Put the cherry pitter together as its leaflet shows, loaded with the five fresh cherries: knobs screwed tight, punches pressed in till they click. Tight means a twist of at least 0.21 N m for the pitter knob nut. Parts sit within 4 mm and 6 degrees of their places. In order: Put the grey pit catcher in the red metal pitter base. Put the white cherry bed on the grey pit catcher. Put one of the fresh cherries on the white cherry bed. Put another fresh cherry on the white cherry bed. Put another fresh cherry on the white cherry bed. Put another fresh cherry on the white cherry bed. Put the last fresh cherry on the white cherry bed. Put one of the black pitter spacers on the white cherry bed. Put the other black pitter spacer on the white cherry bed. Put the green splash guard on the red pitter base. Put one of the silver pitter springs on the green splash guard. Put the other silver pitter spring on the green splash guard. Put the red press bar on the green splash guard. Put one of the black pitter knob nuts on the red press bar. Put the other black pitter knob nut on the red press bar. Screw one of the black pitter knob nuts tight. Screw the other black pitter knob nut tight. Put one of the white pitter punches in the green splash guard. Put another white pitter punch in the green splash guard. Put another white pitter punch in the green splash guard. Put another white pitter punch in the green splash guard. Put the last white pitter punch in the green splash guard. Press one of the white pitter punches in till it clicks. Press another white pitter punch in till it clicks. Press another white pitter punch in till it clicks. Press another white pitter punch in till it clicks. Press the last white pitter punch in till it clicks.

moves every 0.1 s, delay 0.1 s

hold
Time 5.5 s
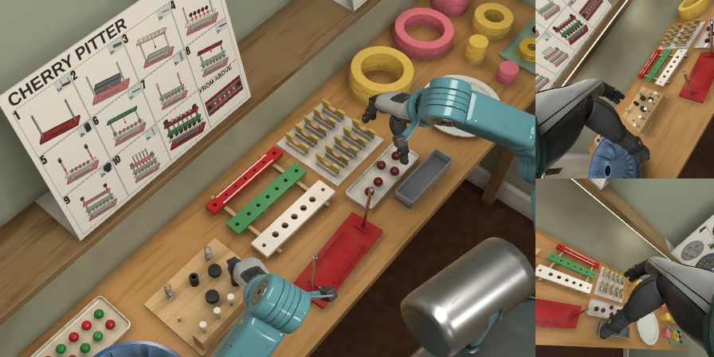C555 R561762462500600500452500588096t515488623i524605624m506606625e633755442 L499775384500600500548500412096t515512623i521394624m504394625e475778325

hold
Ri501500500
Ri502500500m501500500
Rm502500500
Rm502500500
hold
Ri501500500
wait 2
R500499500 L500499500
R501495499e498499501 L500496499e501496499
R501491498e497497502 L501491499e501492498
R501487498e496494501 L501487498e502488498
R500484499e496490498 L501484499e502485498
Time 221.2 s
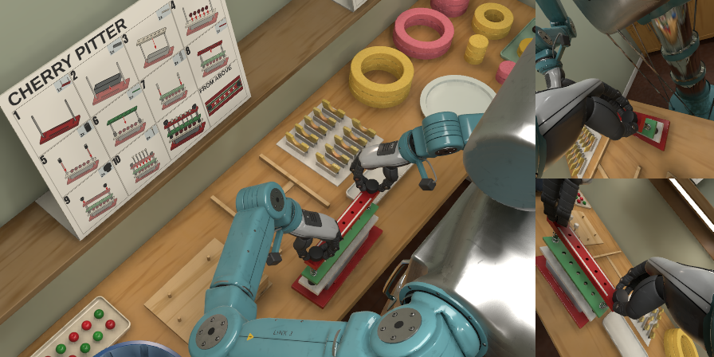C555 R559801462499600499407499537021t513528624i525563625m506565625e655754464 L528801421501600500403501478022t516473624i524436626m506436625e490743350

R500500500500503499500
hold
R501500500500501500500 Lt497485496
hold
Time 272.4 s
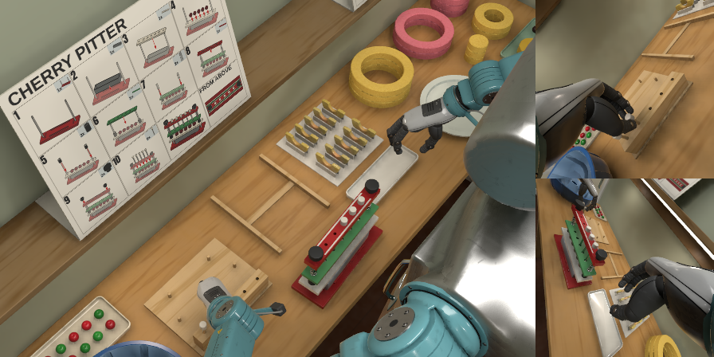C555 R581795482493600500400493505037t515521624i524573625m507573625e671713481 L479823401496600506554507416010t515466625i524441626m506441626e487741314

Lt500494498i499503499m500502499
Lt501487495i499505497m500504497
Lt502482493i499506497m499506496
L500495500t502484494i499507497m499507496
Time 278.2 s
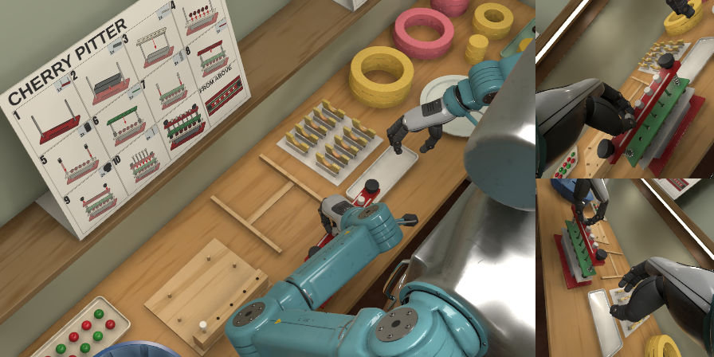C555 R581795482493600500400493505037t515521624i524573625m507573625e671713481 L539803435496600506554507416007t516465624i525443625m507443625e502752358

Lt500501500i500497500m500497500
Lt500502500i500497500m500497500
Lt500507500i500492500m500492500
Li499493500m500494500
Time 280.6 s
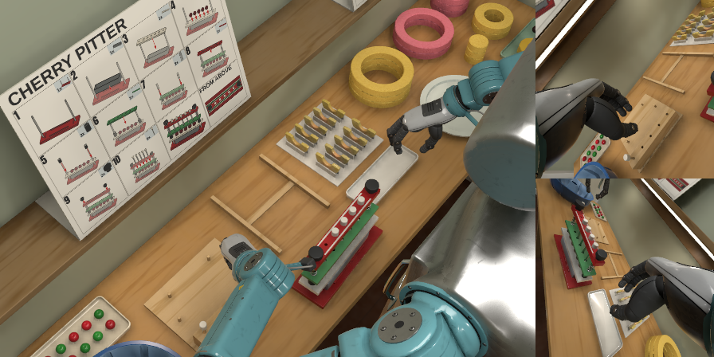C555 R581795482493600500400493505037t515521624i524573625m507573625e671713481 L490799408497600506554507416024t515473624i524434625m507434625e482733318

L470530474e504498481
L473530476
L479526480
L486519486
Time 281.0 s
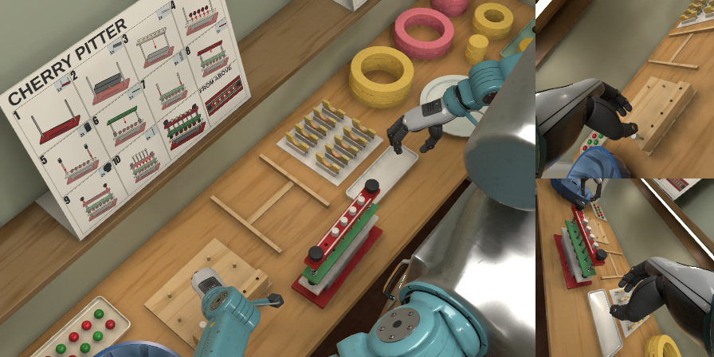C555 R581795482493600500400493505037t515521624i524573625m507573625e671713481 L477812398497600506554507416024t515473624i524434625m507434625e483732309

L492511492
L496505497
hold
hold
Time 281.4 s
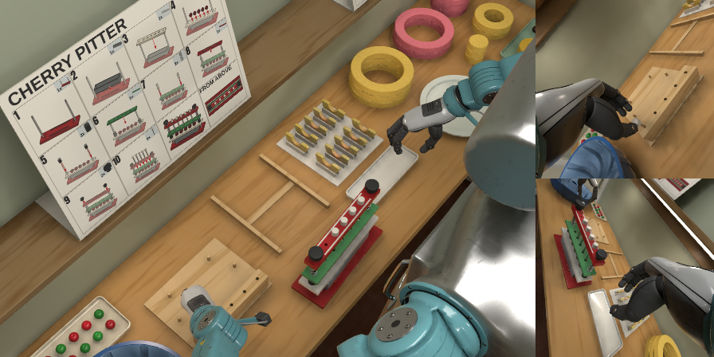C555 R581795482493600500400493505037t515521624i524573625m507573625e671713481 L472817393497600506554507416024t515473624i524434625m507434625e484733308

hold
hold
L500507500
L500514500
L500515500
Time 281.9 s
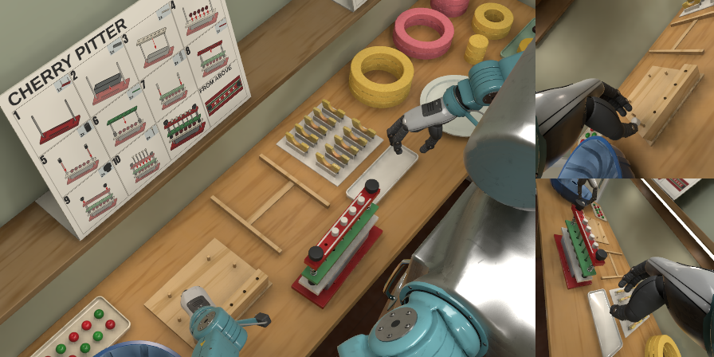C555 R581795482493600500400493505037t515521624i524573625m507573625e671713481 L472819393497600506554507416024t515473624i524434625m507434625e485734308

L500512500
L501507500
hold
hold
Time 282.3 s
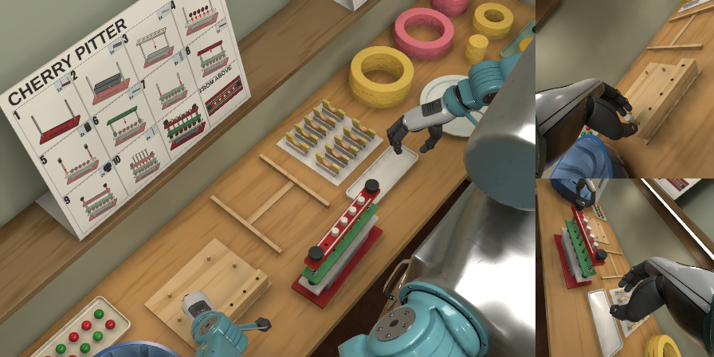C555 R581795482493600500400493505037t515521624i524573625m507573625e671713481 L472823394496600506554507416024t515473624i524434625m507434625e486737309

Lt500497500i500503500m500503500
Lt500494500i500505500m500505500
hold
Lt500495500i500505500m500505500
Lt500496500i500505500m500505500
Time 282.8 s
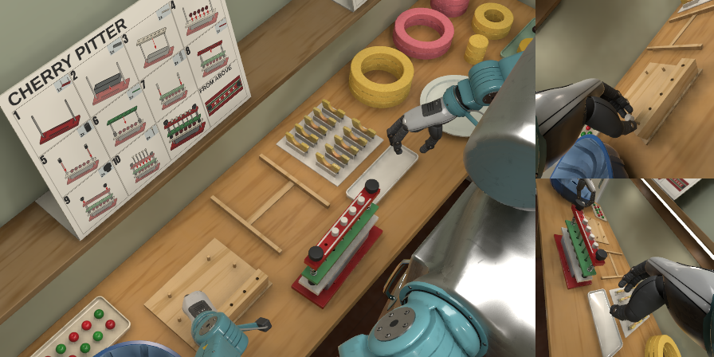C555 R581795482493600500400493505037t515521624i524573625m507573625e671713481 L472823394496600506554507416014t515468624i524438625m507438625e486737309

Lt500496500i500505500m500505500
Lt500498500i500505500m500505500
Lt500500499i500506500m500500499
L500501500t500495499i500502500m499502499
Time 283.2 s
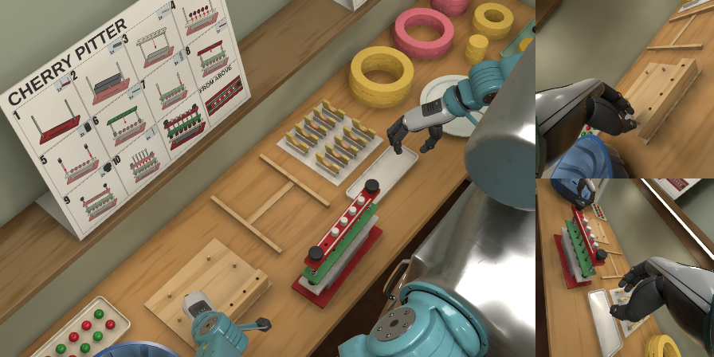C555 R581795482493600500400493505037t515521624i524573625m507573625e671713481 L472823394496600506554507416008t515466625i524443626m507442626e486737309

Lt501488496i499503498m499504497
Lt501483495i498504497m499507497
Lt501488497i499504498m500506498
L500498500t501489497i499505498
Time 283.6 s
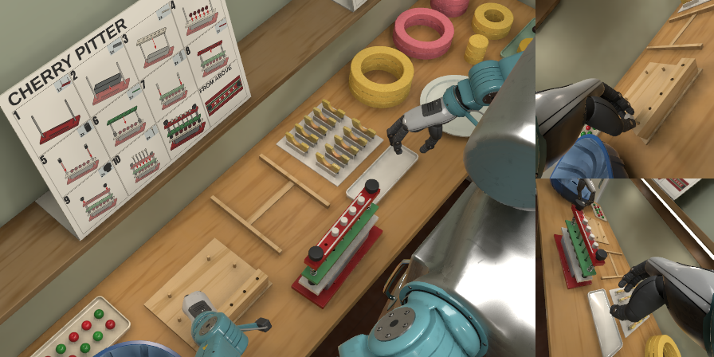C555 R581795482493600500400493505037t515521624i524573625m507573625e671713481 L472824393496600506554507416006t515464624i524443625m506442625e486737309

L500489500
L499478500
L499471500
L501469502e492482494
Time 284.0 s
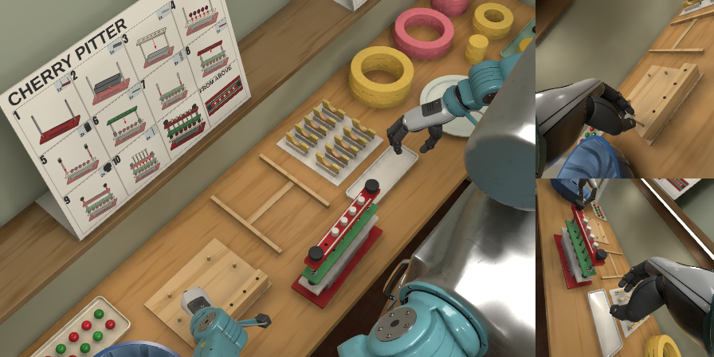C555 R581795482493600500400493505037t515521624i524573625m507573625e671713481 L472817393496600506554507416006t515464624i524443625m507442626e485734308

L508471509e493487501
L515474516e495494507
L525474525e495500516
L531473531
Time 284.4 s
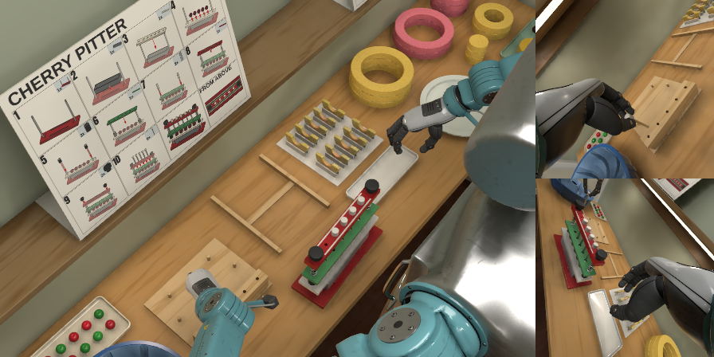C555 R581795482493600500400493505037t515521624i524573625m507573625e671713481 L477806398496600506554507416006t515464624i524443625m507442626e482729307

L535473534
L537473534t501488496i499506498m499507497
L539474532t501487496m499508497
L540475531t501487495m499508496e501508541
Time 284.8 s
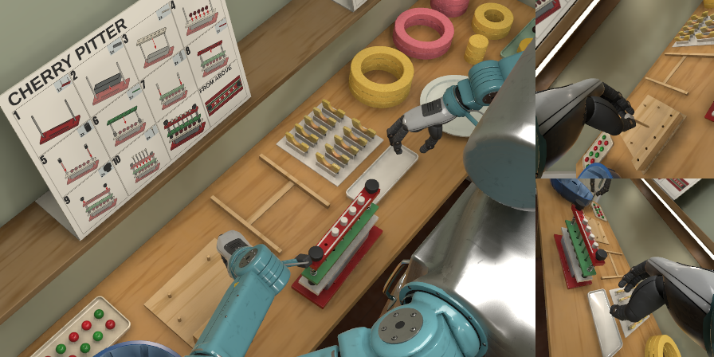C555 R581795482493600500400493505037t515521624i524573625m507573625e671713481 L492794412496600506554507416006t515464624i524444625m506442626e481732319

L542476530t501485494i498507497m500509496e503507545
L544478528e506507546
L546480525t501485495m500508496e511509547
L548482521e515510546
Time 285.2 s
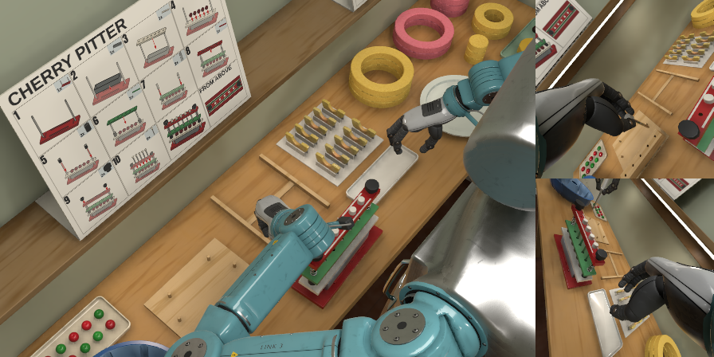C555 R581795482493600500400493505037t515521624i524573625m507573625e671713481 L509785424496600506554507416005t515464624i524444625m507443625e482736337

L549488515e519511542
L547494509e521512536
L536501502e518511523
L523505498e512509512
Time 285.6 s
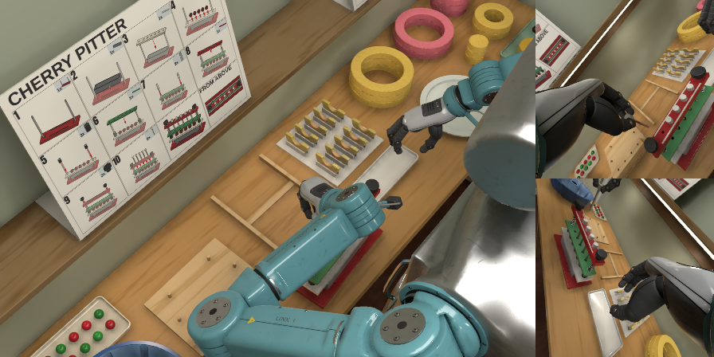C555 R581796482493600500400493505037t515521624i524573625m507573625e671713481 L529780429496600506554507416005t515464624i524444625m506443625e490740354

L511505498
L505503499
hold
hold
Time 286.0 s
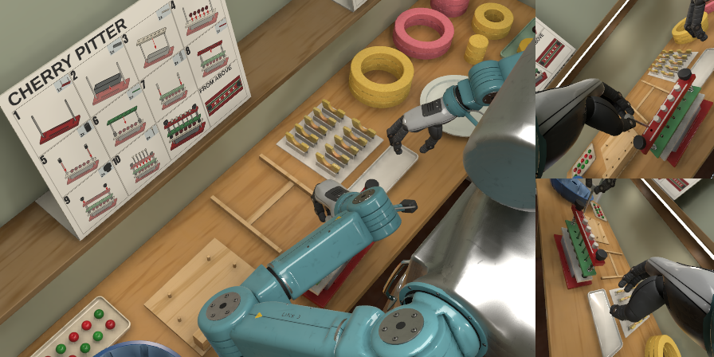C555 R581795482493600500400493505037t515521624i524573625m507573625e671713481 L534782429496600506554507416005t515464624i524444625m506443625e493743357

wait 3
L499505499
L497510497
L497511497
L498509499
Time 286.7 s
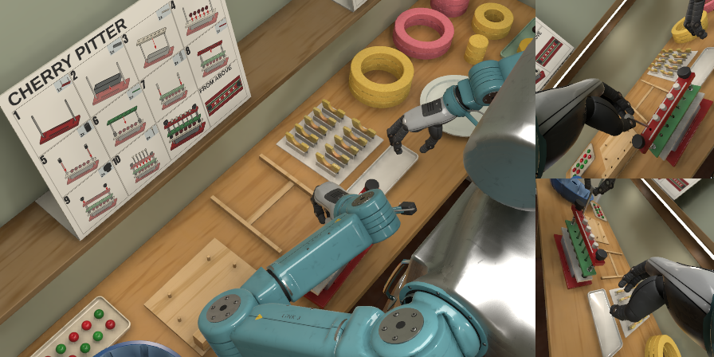C555 R581795482493600500400493505037t515521624i524573625m507573625e671713481 L533784428496600506554507416005t515464624i524444625m506443625e493743356

L500508500
L500507500
L500504500
hold
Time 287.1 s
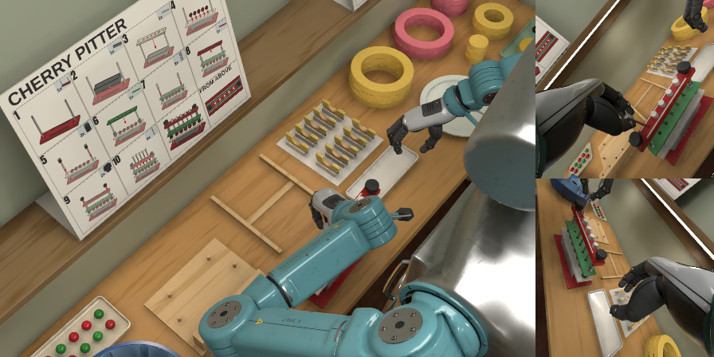C555 R581795482493600500400493505037t515521624i524573625m507573625e671713481 L533787428496600506554507416005t515464624i524444625m506443625e493745355

hold
L501508500
L501515501
L501519501
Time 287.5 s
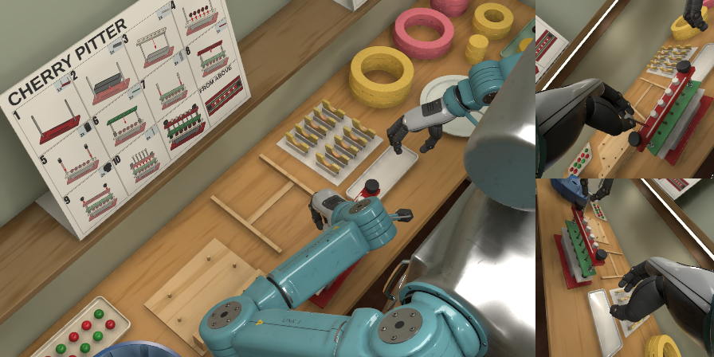C555 R581795482493600500400493505037t515521624i524573625m507573625e671713481 L533789428496600506554507416005t515464624i524444625m506443625e494745354

L501519501e504504499
L502519501e504504499
L501518501e504505499
L501517500e504506498
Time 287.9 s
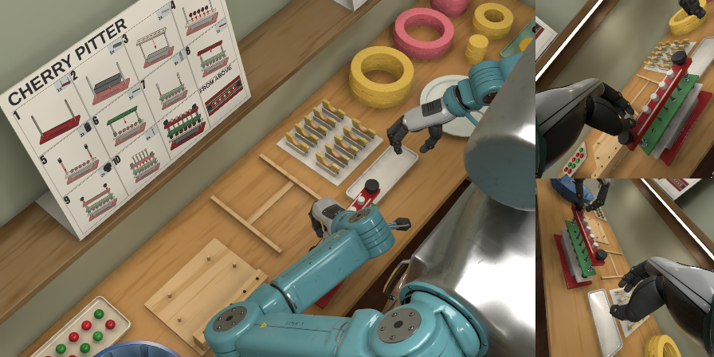C555 R581795482493600500400493505037t515521624i524573625m507573625e671713481 L534797428496600506554507416005t515464624i524444625m506443625e495748354

L501514500
L500508500
L500503500
hold
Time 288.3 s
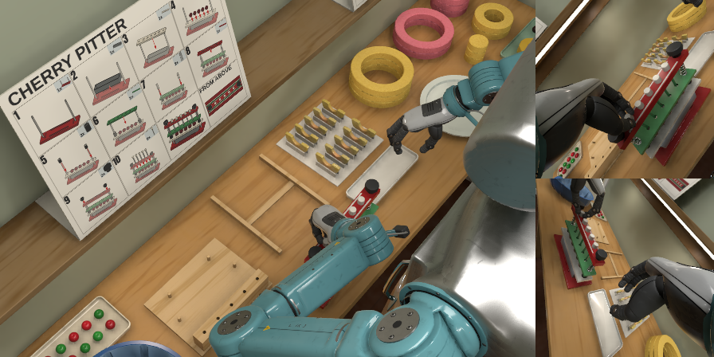C555 R581795482493600500400493505037t515521624i524573625m507573625e671713481 L534803428496600506554507416005t515464624i524444625m506443625e497750353

hold
Lt500489496i499505498m500506497
Lt500496499i500502499m500502499
L500499500t500501500i500499500m500499500
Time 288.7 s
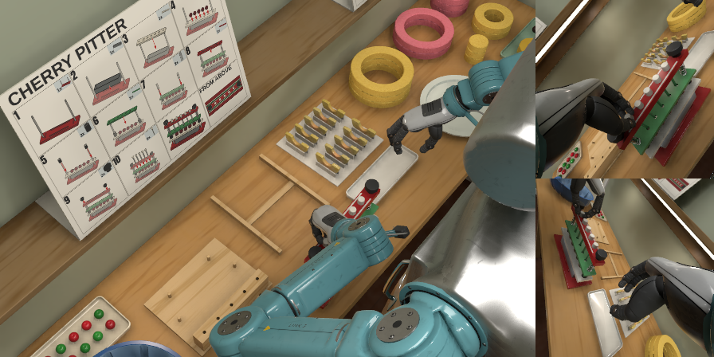C555 R581795482493600500400493505037t515521624i524573625m507573625e671713481 L534803428496600506554507416005t515464624i524444625m507443625e497750353

Lt500501500i500499500
Lt500502500i499498500m500499500
Lt500502500i500498500m500498500
Lt500506500i500494500m500494500
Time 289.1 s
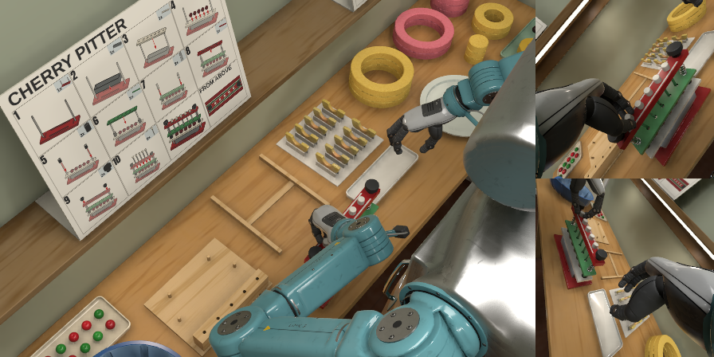C555 R581795482493600500400493505037t515521624i524573625m507573625e671713481 L534803428496600506554507416009t515466624i524442625m507441626e497750353

Lt500506500i500491500m500492500
Li500493500m500494500
hold
hold
